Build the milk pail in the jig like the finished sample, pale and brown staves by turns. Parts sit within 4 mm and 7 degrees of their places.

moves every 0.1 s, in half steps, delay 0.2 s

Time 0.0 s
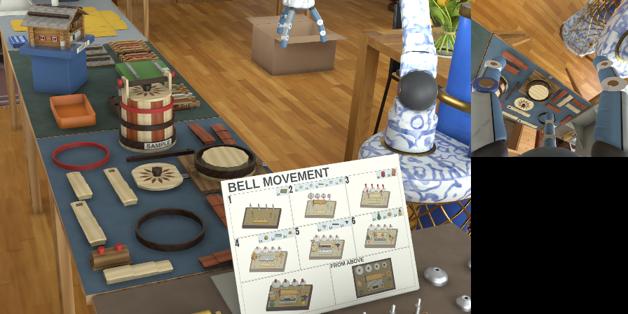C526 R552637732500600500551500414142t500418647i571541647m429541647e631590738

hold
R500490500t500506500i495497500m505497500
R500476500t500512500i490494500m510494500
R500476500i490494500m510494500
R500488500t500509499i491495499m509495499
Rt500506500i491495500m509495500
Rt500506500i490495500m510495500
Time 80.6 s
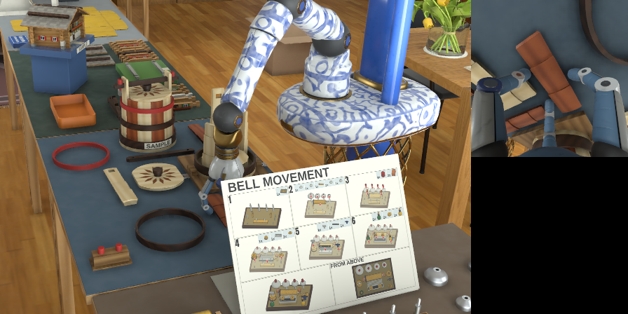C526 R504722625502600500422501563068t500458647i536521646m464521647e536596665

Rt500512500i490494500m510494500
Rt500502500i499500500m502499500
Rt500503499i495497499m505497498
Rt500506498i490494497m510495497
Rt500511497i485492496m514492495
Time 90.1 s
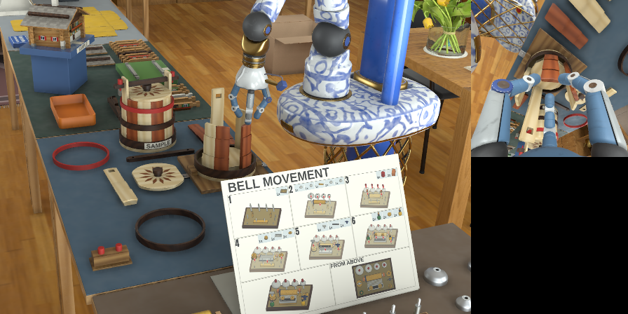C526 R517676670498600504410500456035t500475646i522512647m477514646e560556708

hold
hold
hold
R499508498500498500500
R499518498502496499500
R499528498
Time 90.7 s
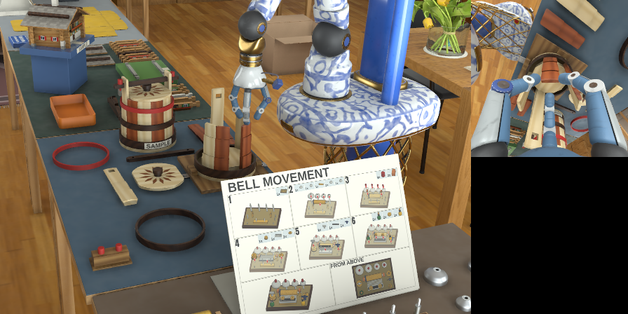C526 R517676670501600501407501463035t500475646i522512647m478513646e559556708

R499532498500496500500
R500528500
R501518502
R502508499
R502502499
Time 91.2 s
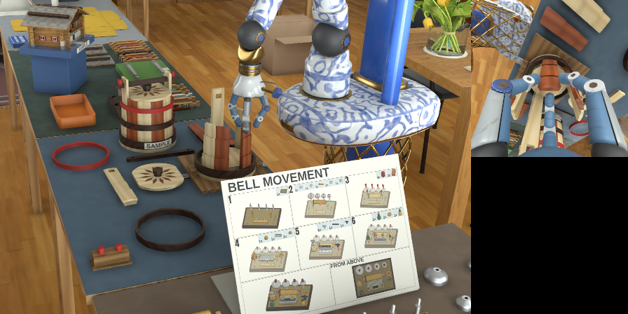C526 R517683670502600501408502460035t500475646i522512647m478513646e555558704

hold
Rt500502500i498499500m502499500
Rt500508500i493496500m507496500
Rt500511500i490494500m510494500
Rt500511500i489494500m510494500
Rt500502500i496498499m503498499
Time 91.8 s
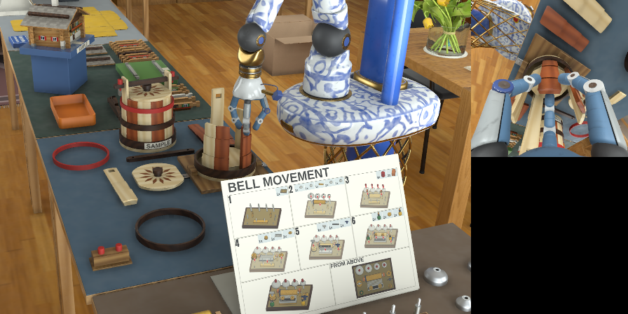C526 R517684670501600501408502460031t500477646i521512647m480512647e555558703

Rt500505498i492496496m508495496
Rt500509496i489494493m512493493
Rt500510495i487493493m514492493
Ri490496495m513492493
Ri492499497m513491492
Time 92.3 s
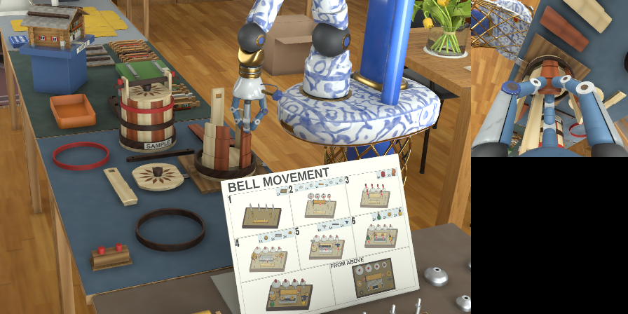C526 R517684670501600501408502460010t500487646i511505645m487507646e555558703

Ri493501498m513490492
Rt500506497i493502497
Rm512490492
R500498500
R500492500i493503498
R500484500500502500500
R498472501499510498500
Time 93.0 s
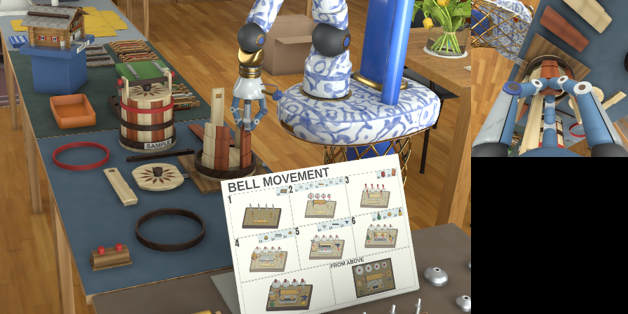C526 R517684670501600501408502460007t500489645i508502643m488508646e555558703

R496464501499522498500i492504497m512489492
R491464505502546499500
R486468508502570499500
R476476511499590498500
R467482516499602498500i493505498m513488491
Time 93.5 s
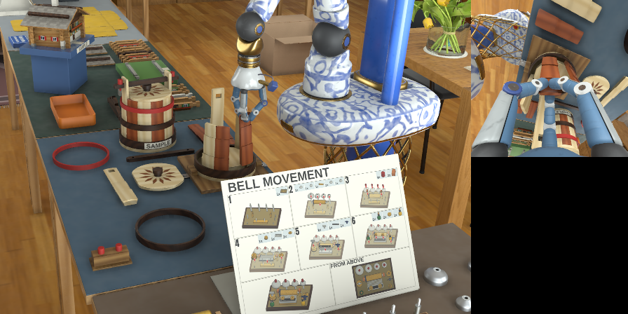C526 R516676670502600501401502483007t500489645i508503643m487508646e558556707

R457488523502606499500
R450490527502608499500
R444494529500608500500
R441496532500610500500
R439498535501610498500t499505497i494505499
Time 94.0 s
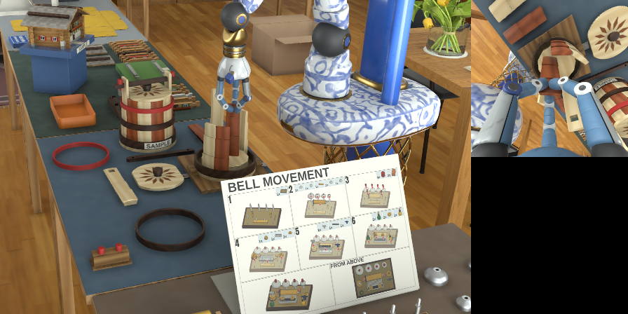C526 R506672675504600499427503569007t500489645i507503643m486507646e557556707

R442500536501608498500
R445502533504608499500
R451502531504608499500
R459504529503608497500
R469506528501608498500
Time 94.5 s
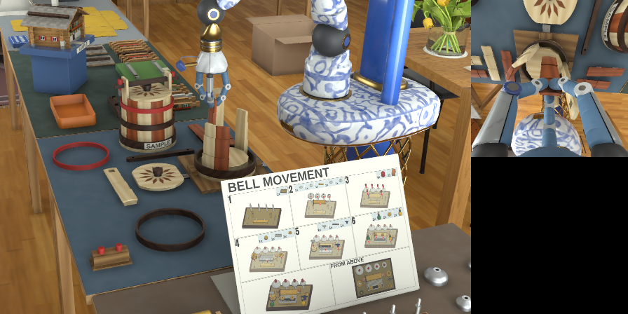C526 R491672684504600498517501598007t500489644i507504644m486507646e551559703

R480508523504600499500t499505498i495505499m514488490
R488506516504588499500
R495506510502566499500
R500504506502542499500
R501502504502520499500
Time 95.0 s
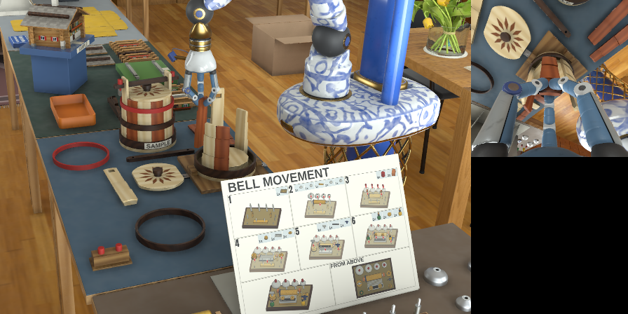C526 R484674690504600497587498549007t500489645i507504644m486507646e547563697

hold
hold
hold
hold
R502500501499496498500
R506500505499490496500
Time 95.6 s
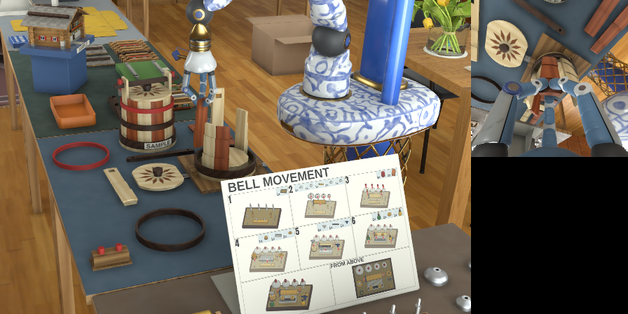C526 R484675690504600498593497537007t500489645i507504644m486507646e547564695

R509502508499486496500
R512506511499486496500
R511510509499490498500
R509512508
R506516505
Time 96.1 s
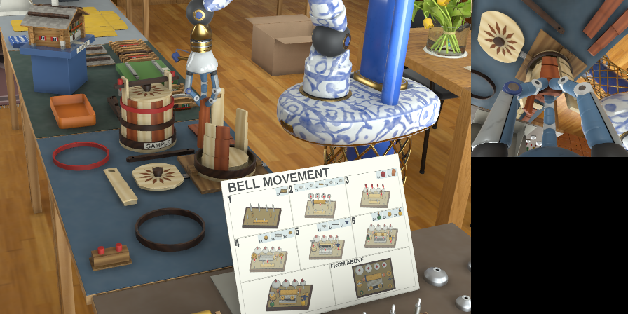C526 R486676692507600497589495546007t500489645i507504644m486507646e547563697

R502520501
R500526500
R500528500
R500524500
R500516500
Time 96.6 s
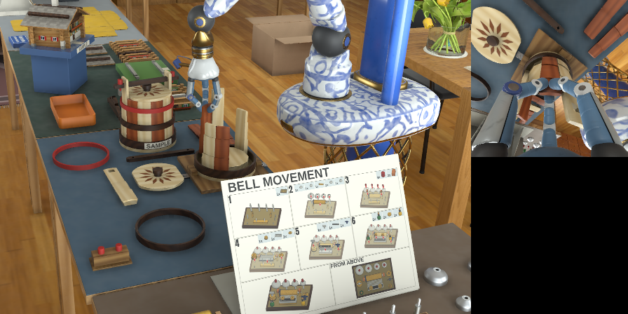C526 R487681693507600497588495547007t500489645i507504644m486507646e545565696

R500508500
Rt499505498i496504500m515489490
Rt499505498
Rt499505498
Rt499504498i497502499m511491493
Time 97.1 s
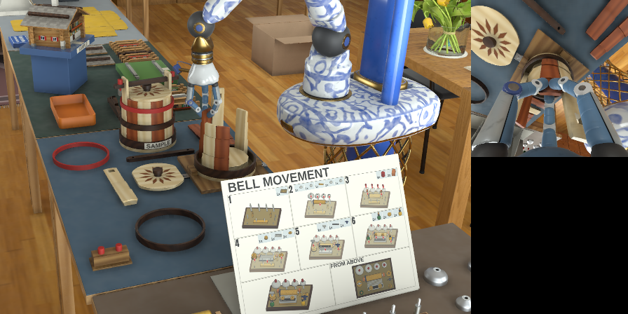C526 R487684693507600497588495547007t500489645i508504644m487508646e543566694

Rt500501499i499501499m504497498
Rt500499500i501500500m499500500
Rt500499500i501501500m499500500
Rt500498500i502502500m499501500
Rt500497500i502502500m498501499
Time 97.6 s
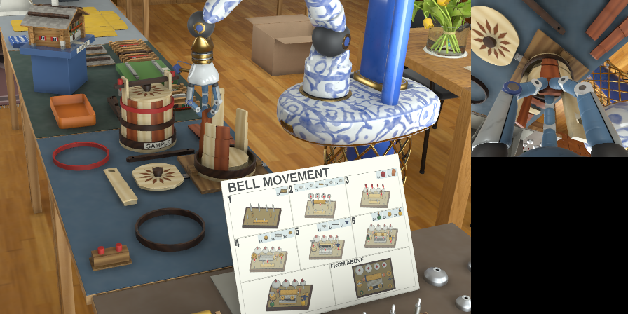C526 R487684693507600497588495547010t500488645i509503644m485509647e543566694

Rt500494500i506505500m496502499
Rt500493501i507505502m495502500
Rt500494501i507505502m497502500
Rt500496501i505503502m499501501
R500498500i503502501
